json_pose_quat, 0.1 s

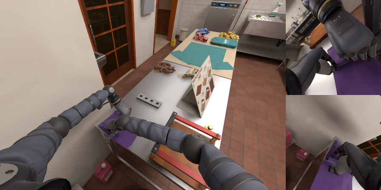R 413 277 26, 0 0 -100, 32 95 0, 23, tips 15 20 124, 15 73 125, 7 43 74, -10 40 66, -22 39 60. L 515 239 36, 0 -1 -100, 32 95 -1, 0, tips 15 -36 126, 17 -50 125, 6 -45 63, -10 -43 56, -22 -42 51. Base. Head 14 45. Camera 129 20 695, 69 17 -71, 24 -97 0
{"right": {"position": [0.413, 0.277, 0.026], "rotation": [0.000, -0.163, -0.987, 0.002], "gripper": 0.023, "thumb": [0.015, 0.020, 0.124], "index": [0.015, 0.073, 0.125], "middle": [0.007, 0.043, 0.074], "ring": [-0.010, 0.040, 0.066], "little": [-0.022, 0.039, 0.060]}, "left": {"position": [0.515, 0.239, 0.036], "rotation": [0.002, -0.160, -0.987, 0.003], "gripper": 0.000, "thumb": [0.015, -0.036, 0.126], "index": [0.017, -0.050, 0.125], "middle": [0.006, -0.045, 0.063], "ring": [-0.010, -0.043, 0.056], "little": [-0.022, -0.042, 0.051]}, "base": [0.000, 0.000, 0.000], "head": [0.245, 0.784]}

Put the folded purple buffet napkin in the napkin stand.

{"right": {"position": [0.412, 0.277, 0.020], "middle": [0.007, 0.044, 0.074], "ring": [-0.010, 0.040, 0.065], "little": [-0.021, 0.039, 0.059]}, "left": {"thumb": [0.016, -0.053, 0.120], "index": [0.019, -0.036, 0.120], "ring": [-0.011, -0.042, 0.056], "little": [-0.021, -0.041, 0.051]}}
